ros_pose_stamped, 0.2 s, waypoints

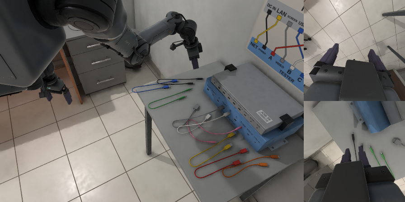R 526 -507 895, 7 -30 -95, -97 -24 0, 27. L 220 120 820, 0 0 -100, 0 -100 0, 94. Base. Camera -342 -443 1604, 63 12 -77, 19 -98 1
right_pose: {position: {x: 0.5261, y: -0.5069, z: 0.8953}, orientation: {x: 0.779, y: -0.608, z: 0.122, w: 0.095}}
right_gripper: {position: 0.0270}
left_pose: {position: {x: 0.2202, y: 0.1196, z: 0.8203}, orientation: {x: 1.000, y: 0.000, z: 0.000, w: 0.000}}
left_gripper: {position: 0.0940}
base: {forward: 0.0000, left: 0.0000, turn_left: 0.000}

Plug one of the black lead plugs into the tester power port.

right_pose: {position: {x: 0.5218, y: -0.5057, z: 0.8929}, orientation: {x: 0.778, y: -0.608, z: 0.122, w: 0.095}}
base: {forward: -0.0001, left: 0.0001, turn_left: 0.000}
